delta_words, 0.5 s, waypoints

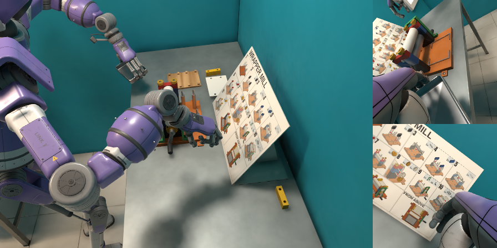R 1 708 612, 0 100 0, 100 0 9, 36, tips 15 21 124, 24 72 125, 6 73 125, -10 40 66. L -304 772 1115, 9 98 17, -61 -8 79, 96, tips 19 25 116, 21 -117 117, 4 -116 121, -12 -115 117. Base. Camera 878, -5 71 70, 100 7 0

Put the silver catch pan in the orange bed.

R right 0 open 1t500500500i500500500m500500500r500500499 L right 13 up 12 near 134 tipaway 2 cw 23 tipleft 3t492493502i501515505m501516503r501515505 B500500500
